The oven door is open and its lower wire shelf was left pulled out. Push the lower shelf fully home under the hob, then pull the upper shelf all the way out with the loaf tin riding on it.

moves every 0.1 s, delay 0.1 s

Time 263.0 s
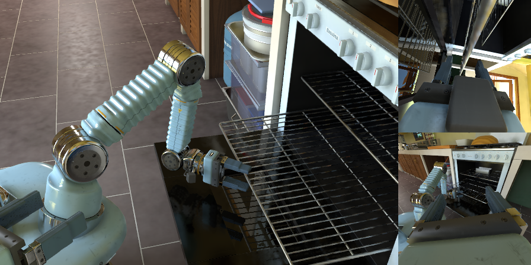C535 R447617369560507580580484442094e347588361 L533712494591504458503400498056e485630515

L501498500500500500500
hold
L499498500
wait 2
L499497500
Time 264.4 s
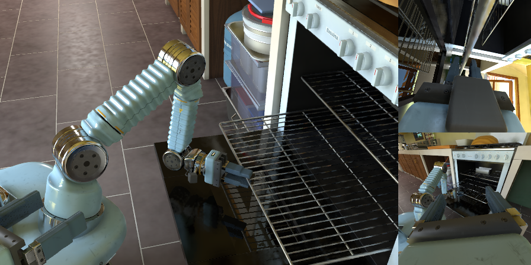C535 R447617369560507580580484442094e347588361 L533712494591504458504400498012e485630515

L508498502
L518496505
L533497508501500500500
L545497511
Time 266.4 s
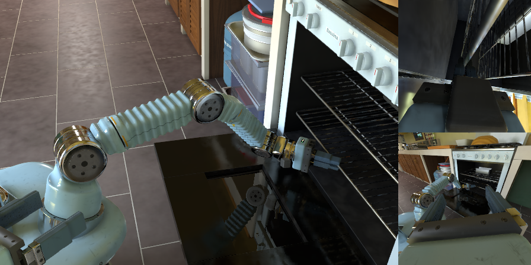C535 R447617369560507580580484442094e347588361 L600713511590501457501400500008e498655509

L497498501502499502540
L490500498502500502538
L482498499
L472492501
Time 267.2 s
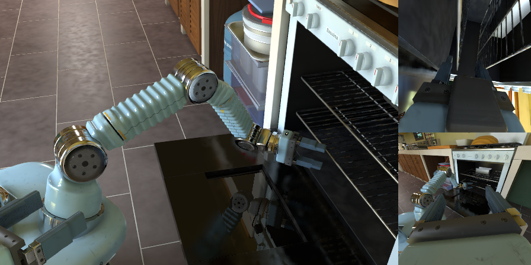C535 R447617369560507580580484442094e347588361 L587701512591504458503400498056e491636510

L498440499
L507449500
L515458500500500500490
L525473500
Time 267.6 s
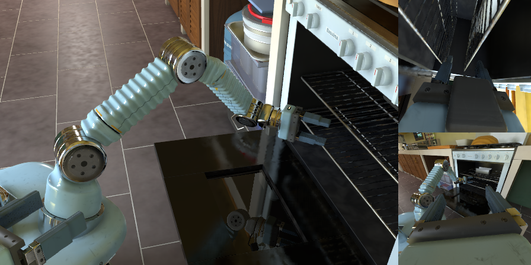C535 R447617369560507580580484442094e347588361 L589681512590504458503400498050e485623507

L530485500
L528495499
L521497499
L511498500
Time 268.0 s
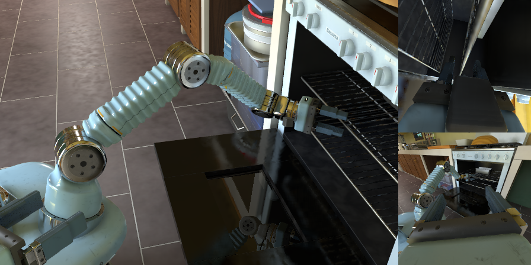C535 R447617369560507580580484442094e347588361 L600677512590504457503400498046e489628506

hold
hold
L499498500
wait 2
L499498500500500500460
L499498500500500500460
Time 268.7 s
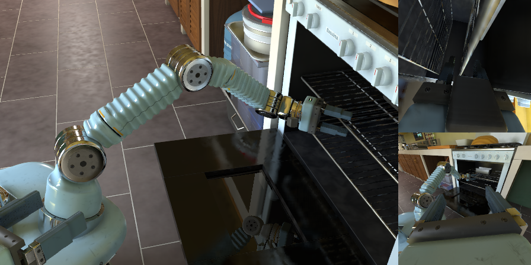C535 R447617369560507580580484442094e347588361 L601677512591504458503400498045e490629506

L499498500500500500461
L498498500
L493496498
L486496496
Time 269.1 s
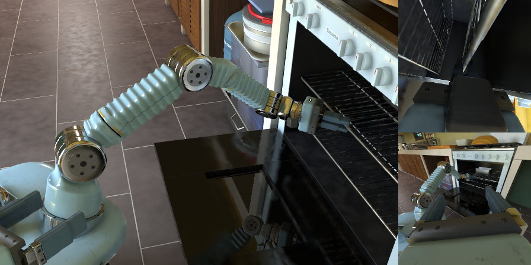C535 R447617369560507580580484442094e347588361 L601678512591504458504400498012e489629506

L475496494
L465496491
L455496488
L449496487
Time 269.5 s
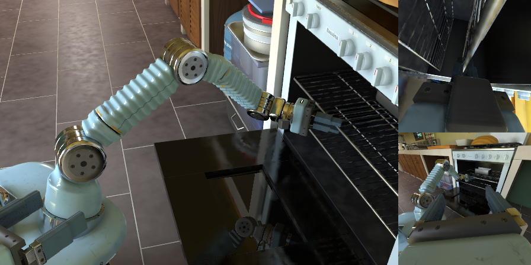C535 R447617369560507580580484442094e347588361 L591678509591504458503400498012e484620506

L447496486
L446496486
L447496486
L447496486
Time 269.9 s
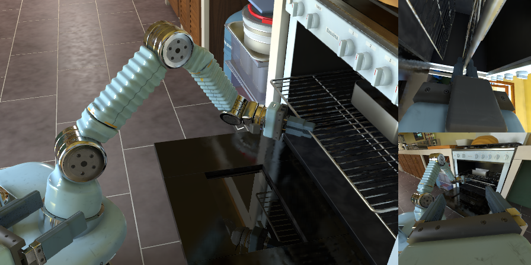C535 R447617369560507580580484442094e347588361 L569678504591504458503400498012e474609505

L448496486
L447496486
L450496486
L455496487
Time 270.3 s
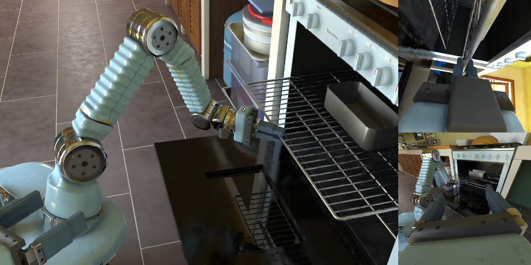C535 R447617369560507580580484442094e347588361 L549678498591504459504400498012e465602504

L463496489
L473496491
L480496493
L486496495
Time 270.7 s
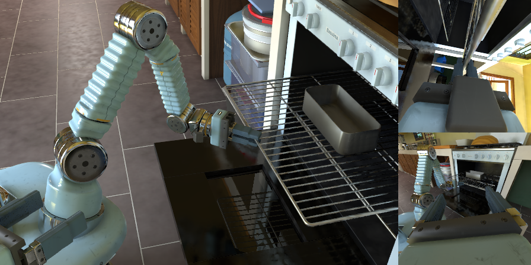C535 R447617369560507580580484442094e347588361 L535678495591504459504400498012e461599503

L492496496
hold
hold
L496496498500501499540
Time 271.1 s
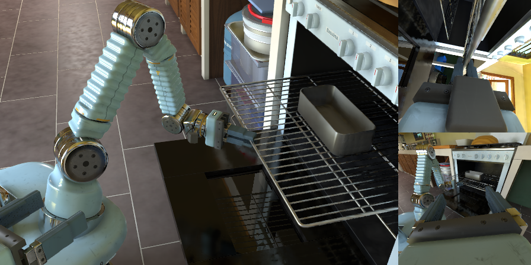C535 R447617369560507580580484442094e347588361 L533678494591504458504400498012e460599503

L497497500500501499540
L496500506500500500540
L492501508500500501540
L481499510500499500540
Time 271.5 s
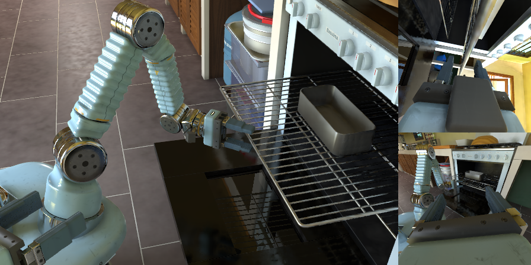C535 R447617369560507580580484442094e347588361 L531677495590504457503400498065e460599503

L473498513500500500529
L468498516
L468498516
L473499513
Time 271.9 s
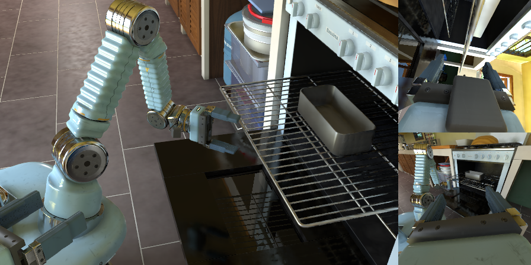C535 R447617369560507580580484442094e347588361 L519677501591504458504400498094e457598505

L481499509
L490499505
L496498502
hold
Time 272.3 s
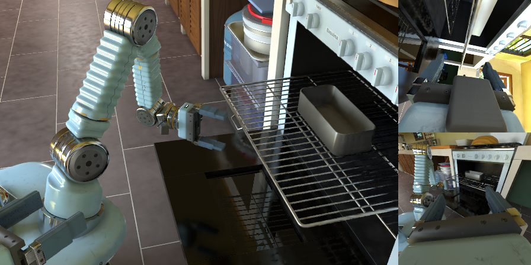C535 R447617369560507580580484442094e347588361 L514677503590504457504400498094e456598506

hold
hold
hold
hold
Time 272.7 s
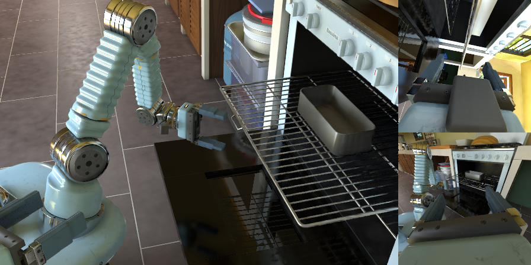C535 R447617369560507580580484442094e347588361 L514677503590504457504400498094e456598506

hold
hold
hold
hold
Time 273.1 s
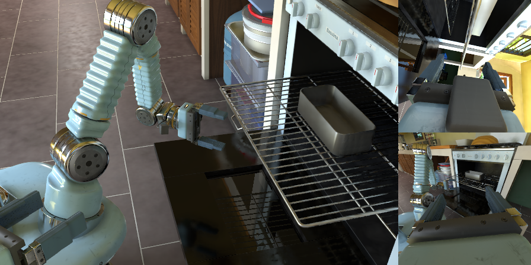C535 R447617369560507580580484442094e347588361 L514677503590504457504400498094e456598506

done
